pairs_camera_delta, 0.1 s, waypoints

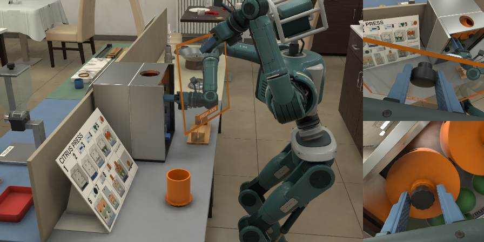R -86 -96 1821, -99 -5 12, 12 7 99, 41. L 82 -230 1374, -60 43 68, 59 -33 73, 35. Base. Camera 1685, -1 -91 -41

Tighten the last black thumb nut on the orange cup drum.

R: position x=+1 y=+0 z=-1 rotation rx=+33.4 ry=+1.5 rz=-4.2 | L: position x=+0 y=-2 z=+0 rotation rx=+0.0 ry=-0.2 rz=+0.3 grip=-35 | base forward=-1 left=+0 turn_left=+0.0
